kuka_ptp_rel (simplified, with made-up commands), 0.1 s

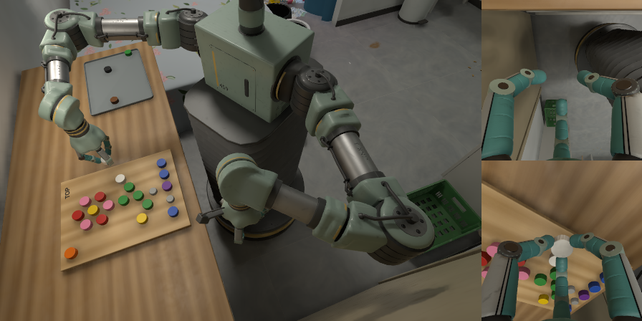R joints 101 46 -105 105 -115 98 56, 486 -242 860, 0 -1 -100, -88 47 0, 26, tips 0 -20 146, 18 10 146, -19 11 146. L joints 95 59 -84 132 -121 118 -55, 366 257 914, 0 0 -100, 2 -100 0, 48, tips 0 32 146, 28 -16 147, -27 -16 147. Torso joints 268. Base. Camera 521 420 1574, -37 -37 -85, -66 75 -4

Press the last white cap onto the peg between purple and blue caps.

R: PTP_REL {A1 -0.56, A2 -3.22, A3 0.84, A4 -0.21, A5 -0.19, A6 0.38, A7 3.15}
R: GRIP(10.6)
